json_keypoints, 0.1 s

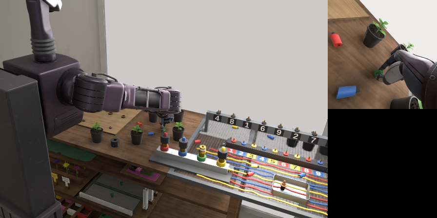R 618 -83 18, -1 0 -100, 97 24 -1, 4, tips 13 26 104, 13 49 105, 6 38 54, -9 35 48, -18 35 44. Base. Camera -481 -747 773, 76 46 -45, 54 -84 5
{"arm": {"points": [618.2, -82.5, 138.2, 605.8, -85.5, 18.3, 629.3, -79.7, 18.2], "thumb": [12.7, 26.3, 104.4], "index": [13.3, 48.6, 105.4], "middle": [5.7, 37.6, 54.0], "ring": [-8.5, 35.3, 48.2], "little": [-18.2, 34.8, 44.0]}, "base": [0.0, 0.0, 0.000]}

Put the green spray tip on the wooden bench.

{"arm": {"points": [617.6, -83.0, 136.5, 607.9, -85.7, 16.5, 627.3, -81.0, 16.5], "thumb": [13.5, 33.4, 102.7], "index": [15.1, 41.2, 103.0], "middle": [5.7, 37.5, 53.8], "ring": [-8.6, 35.5, 47.9], "little": [-17.9, 34.8, 44.1]}, "base": [-0.1, 0.0, 0.000]}
